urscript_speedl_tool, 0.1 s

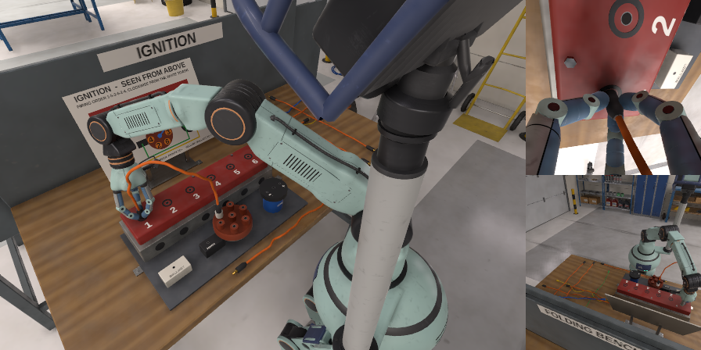R -343 649 520, 10 95 -30, 36 -31 -88, 11, tips 0 -14 145, 11 9 146, -10 9 146. Base. Camera 1621, 0 69 72, 100 -1 0

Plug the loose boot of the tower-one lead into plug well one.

speedl(in_tool([-0.002, 0.011, -0.025, 0.00, 0.00, 0.00]), a=5)
rq_move(255)
set_thumb([0.000, 0.000, 0.000])
set_index([0.000, 0.000, 0.000])
set_middle([0.000, 0.000, 0.000])
set_base([0.000, 0.000, 0.00])
